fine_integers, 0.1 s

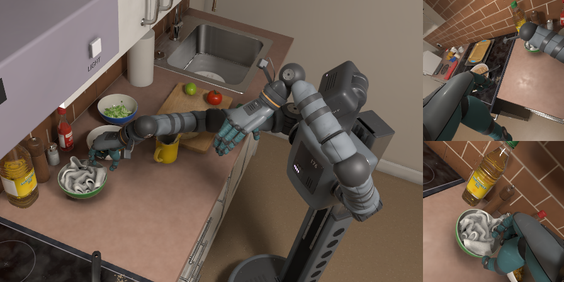R 681 -264 127, 9 -7 -99, 80 -58 12, 25, tips 15 19 124, 15 76 125, 6 43 74, -10 40 66, -21 39 60. L 382 -20 367, 0 0 -100, -100 0 0, 96, tips 15 12 123, 21 -106 124, 4 -106 125, -13 -107 122, -28 -104 102. Camera 868 664 1116, -38 -63 -68, -90 41 12
68130,-26376,12709,27047,13816,793,2523,1495,1920,12445,1507,7551,12526,649,4334,7438,-982,4002,6646,-2137,3933,5967,38215,-1956,36661,22226,-22180,-34,9600,1504,1196,12310,2112,-10563,12425,397,-10616,12531,-1257,-10692,12153,-2815,-10435,10223

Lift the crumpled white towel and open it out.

68685,-26577,10607,27129,13843,768,2274,1532,2234,12396,1552,7275,12477,649,4334,7345,-983,4003,6551,-2061,3934,5899,38235,-1936,36655,22223,-22179,-13,9600,1504,1196,12310,2112,-10563,12425,397,-10616,12531,-1257,-10692,12153,-2815,-10435,10223
